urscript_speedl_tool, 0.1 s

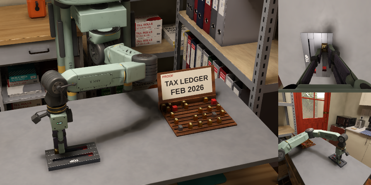R -268 955 1243, 0 100 -3, -29 3 96, 18. Base. Camera 998, 0 51 86, 100 0 0

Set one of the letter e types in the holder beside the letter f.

speedl(in_tool([0.000, 0.000, 0.000, 0.00, 0.00, 0.00]), a=5)
rq_move(189)
set_base([0.000, 0.000, 0.00])
